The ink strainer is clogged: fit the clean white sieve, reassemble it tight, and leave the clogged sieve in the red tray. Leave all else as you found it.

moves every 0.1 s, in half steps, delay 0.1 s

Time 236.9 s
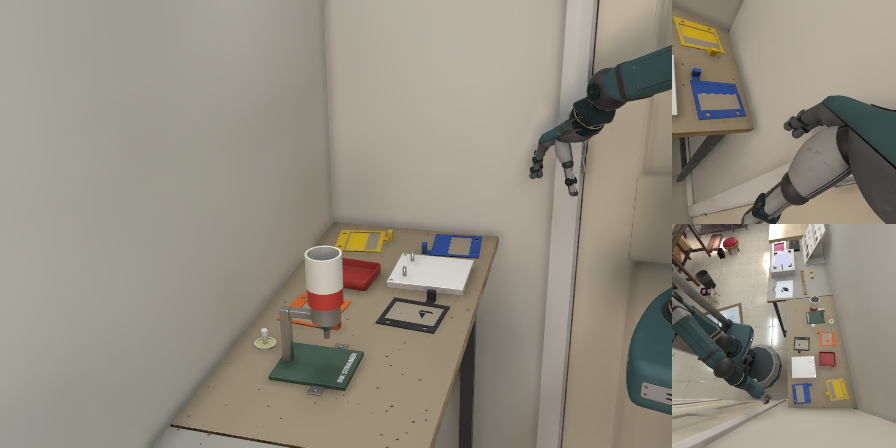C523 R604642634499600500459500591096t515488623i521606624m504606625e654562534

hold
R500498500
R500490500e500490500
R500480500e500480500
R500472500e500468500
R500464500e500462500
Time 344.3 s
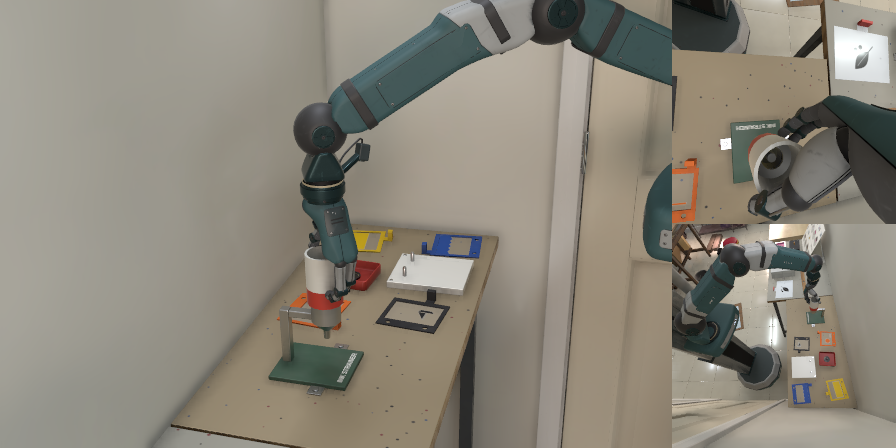C523 R491639538472580553536560429073t516501624i524588625m506589625e573544539

R500500502500500500500t500520500i499496500m500493499
R500500502500502500500t500527499i499492500m500489498
R498500498500516500500i499491500
R495502497500534500500i499489500m500487498
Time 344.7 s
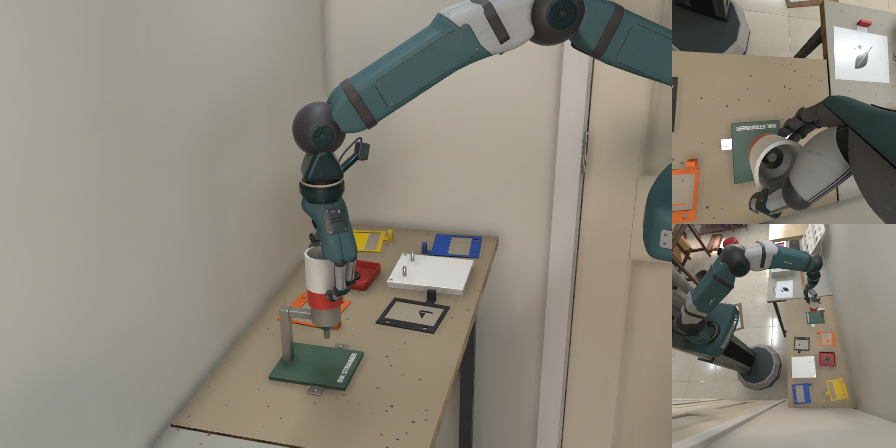C523 R491639539474580554535560428071t515503624i524588625m506590625e572544539

R493502497500562500500m500486498
R489502498500590500500i499490500
R486502500500606502500
R486502502500612502500
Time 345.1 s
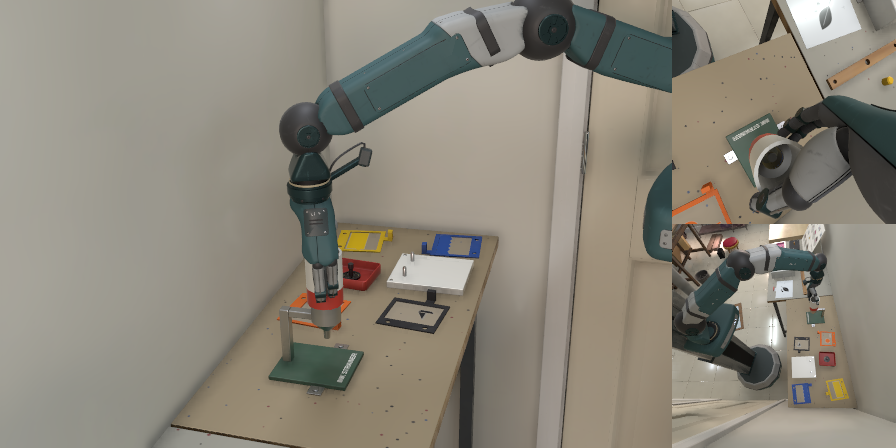C523 R491639538504580560496560420070t515503624i524588625m507590625e570549539

R487502506500616502500
R487502508500616500500
R490502512500616500500
R492502513500616500500
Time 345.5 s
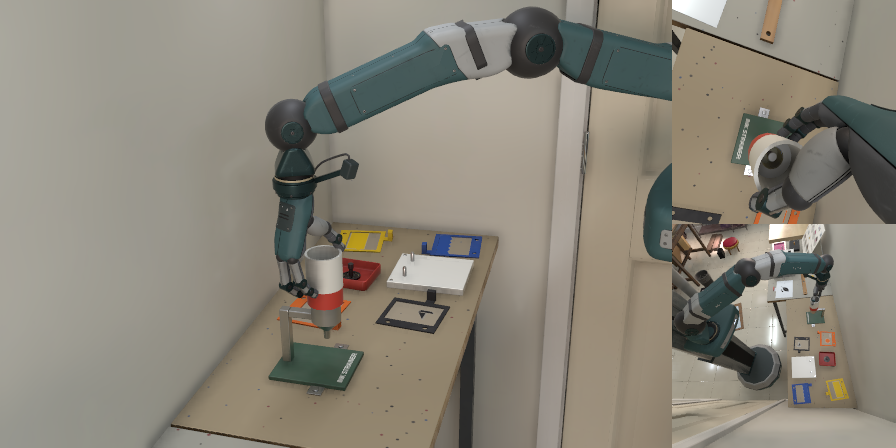C523 R490639539547580537437560451070t516503624i524588625m507589625e567556542

R496502513500616498500
R498502514500616498500
R501502516500614498500
R505502515500614498500
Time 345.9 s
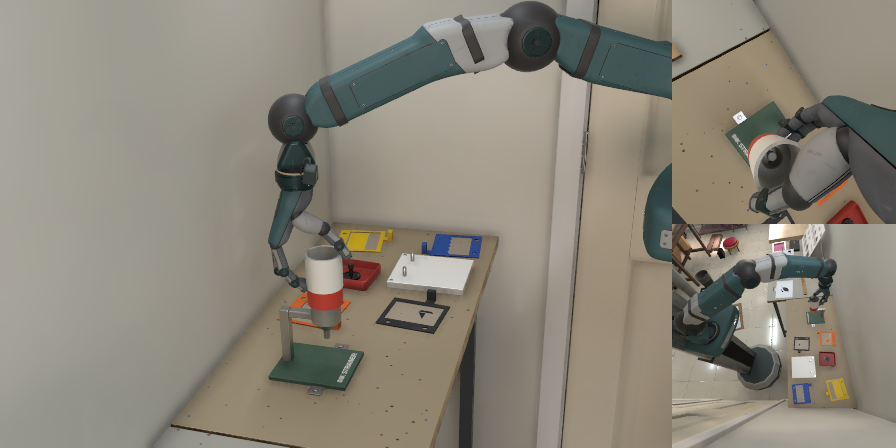C523 R490639539559580489421560515070t516503624i524587625m507589625e567554546

R506502513500614498500
R508502513500612498500
R512502510500608498500
R512502508500602498500
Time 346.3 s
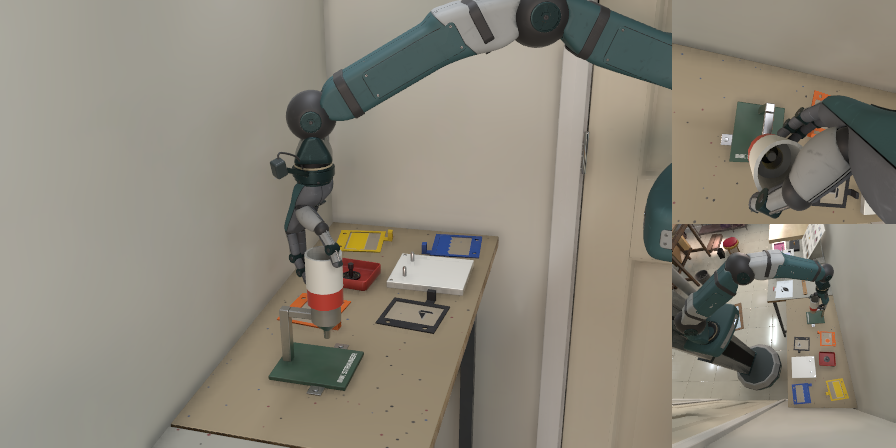C523 R490639540531580449457560568070t516503624i524587625m507589625e571546549

R511502506500584498500
R509502505500564498500
R509502503500552498500
R509502503500546498500
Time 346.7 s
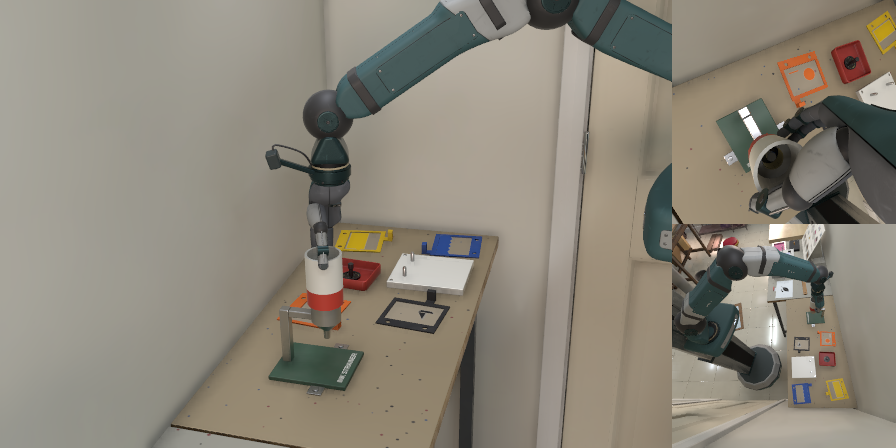C523 R491639540501580440497560580070t515503624i524587626m507589625e574540549

R508502501499544496500
R508502501500544498500t503525499m499487499
R508502501500544498500
R508502501500542498500t508525499i498492500
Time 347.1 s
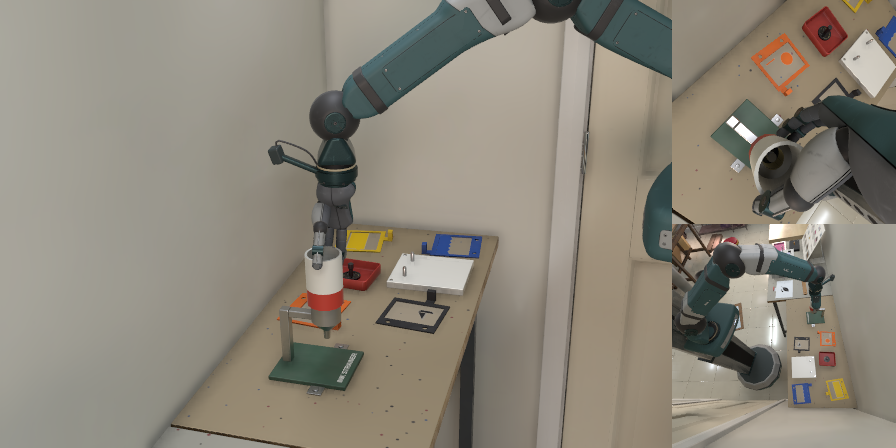C523 R491639540479580443526560575070t511503624i525587626m508590625e575538548

R508502501500538498500
R508502499500532498500t512525499i497492500m497486499
R508502501500522498500t514525499
R506502501
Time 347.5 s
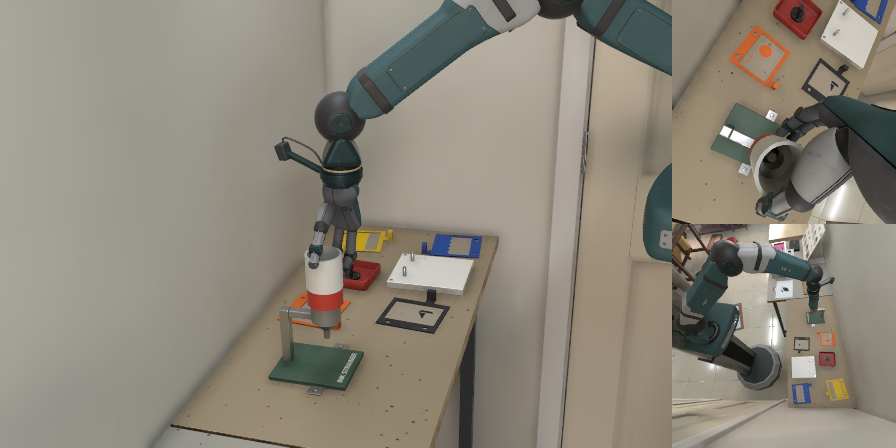C523 R491639540466580450543561567070t508503624i526587626m508590625e576536547

Rt516525499i496491500
R500502502500502498500
R500502502
Rt516525499
Rt512519500i497493500m499491499
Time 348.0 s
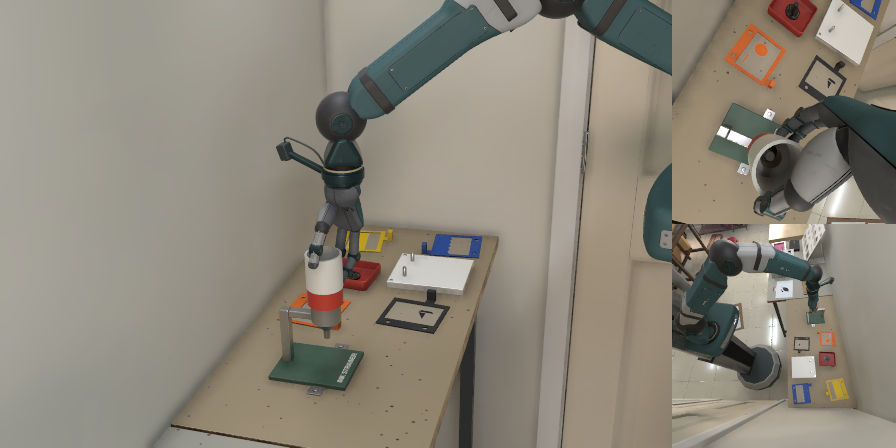C523 R492639540466580450544560566070t511503624i525587626m506588625e577536547

Rt504506501i499498500m500497500
Rt500499500i500501500m500501500
Rt500497500i500503500m500504500
Rt501496500i500505500m500506500
Rt504492500i499512500m500510500
Rt506492500i499509500
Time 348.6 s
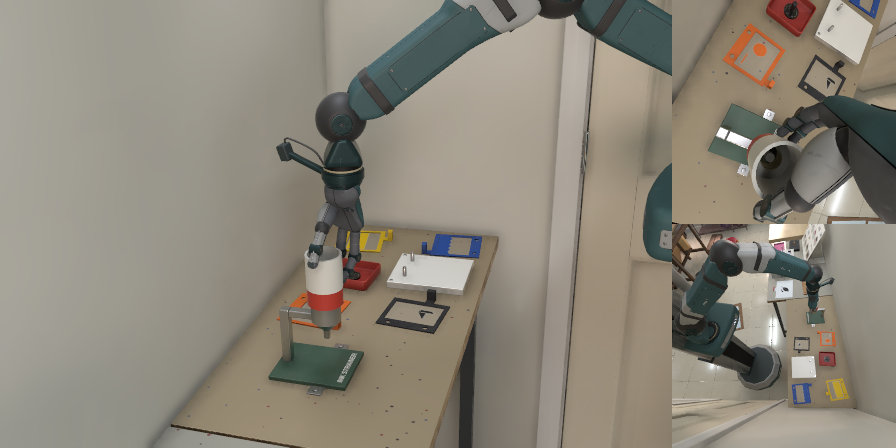C523 R492639540466580450545560566078t509498624i525590626m506592625e576536547

Rt505497500
R500498500t503496499i499505499m500507500
R500488500500498500500t501496499i499507498m500507500
R500472500500496500500i500505499
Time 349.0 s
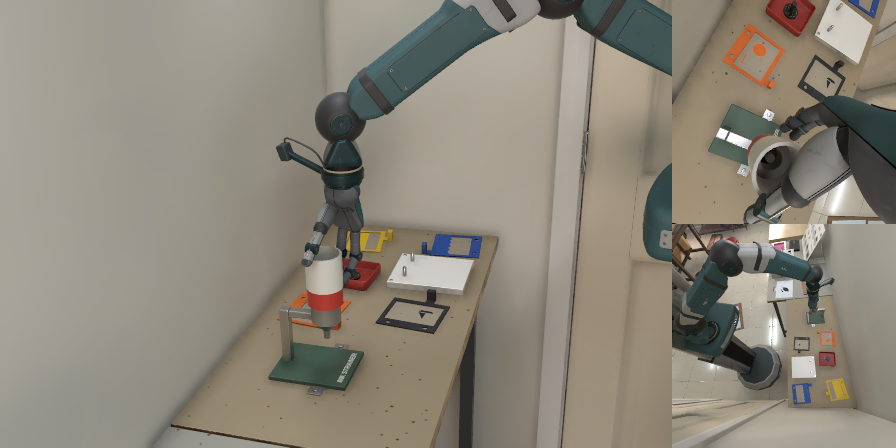C523 R492639540466580451545560566094t515492624i524601626m506601625e576536547

R500446500500492500500
R500426502500486500500m500501500
R503414504500482500500
R511414502500476500500
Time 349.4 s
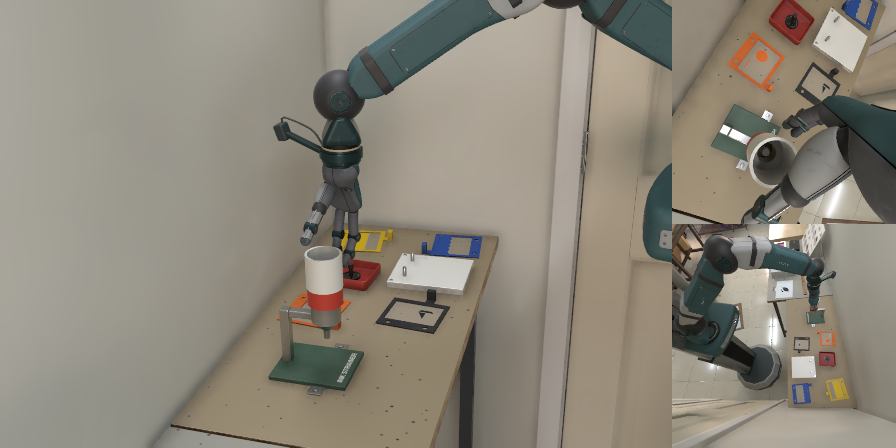C523 R492629540469580449541560568096t515488623i524606624m506606625e580532547

R531434503500468500500
R552460505500458500500
R568478509500450500500
R576486507500446498500
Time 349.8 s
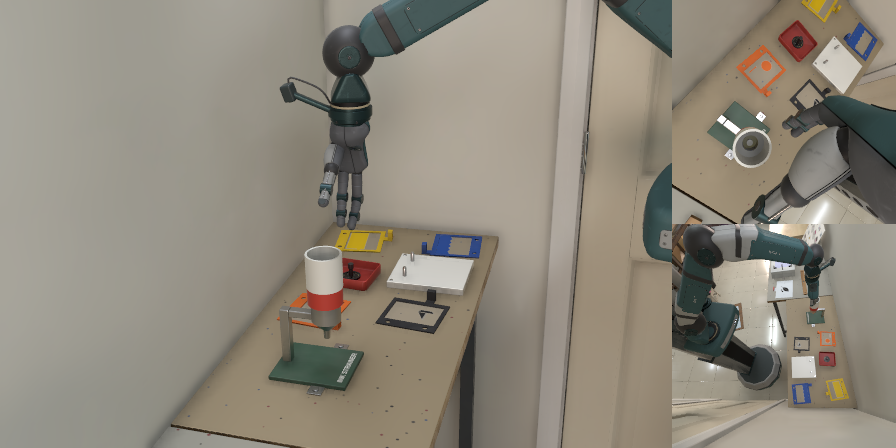C523 R498615541481580443524560576096t515488623i524606624m506606625e587523548

R574488506500448498500
R564490505500454498500
R545494505500468500500
R529496503500480500500
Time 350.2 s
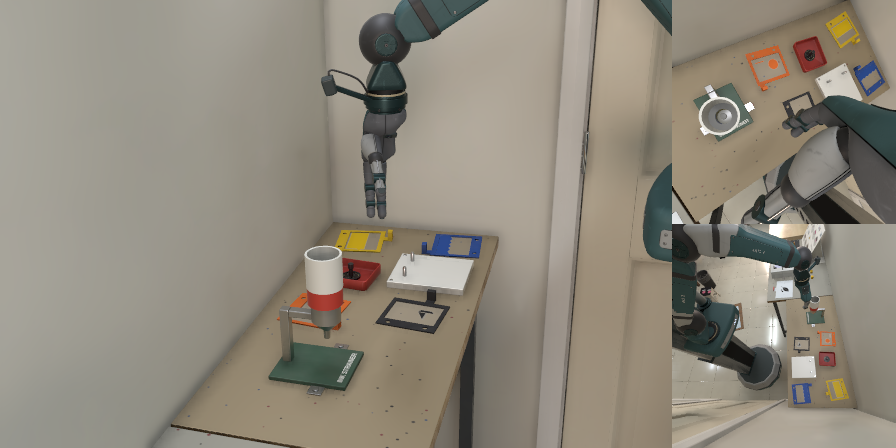C523 R513613542501580440498560580096t515488623i524606624m506606625e597514549

hold
R504500499
R500500500500500498500
R500500500
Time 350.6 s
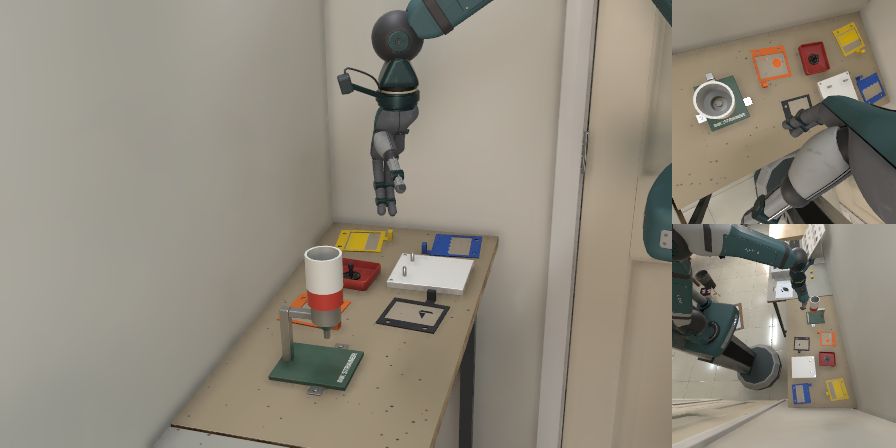C523 R518612542509580441488560579096t515488623i524606624m506606625e600512549

hold
hold
hold
hold
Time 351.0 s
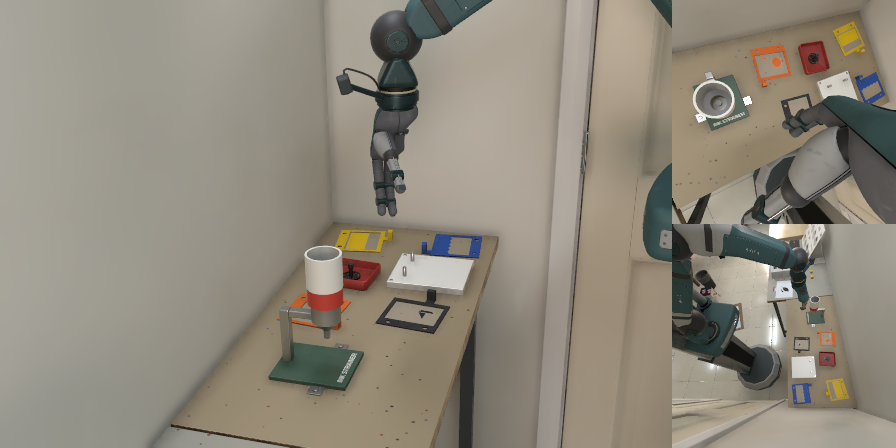C523 R518612542509580441488560579096t515488623i524606624m506606625e600513549

hold
hold
hold
hold
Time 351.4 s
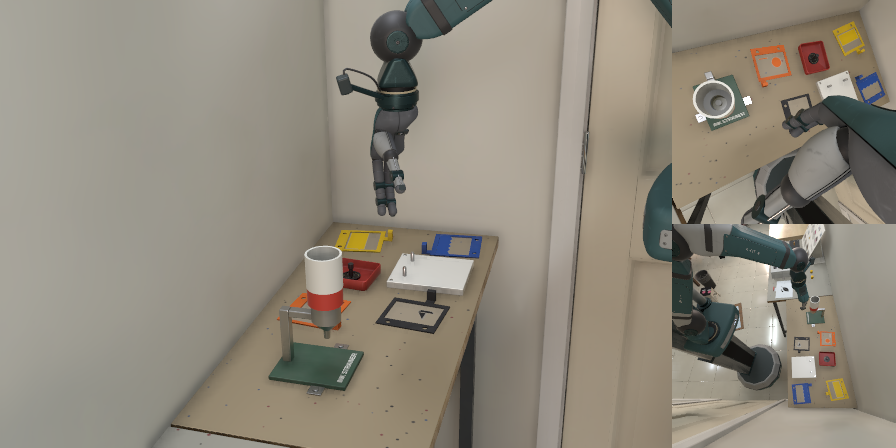C523 R518612542509580441488560579096t515488623i524606624m506606625e600513549

done
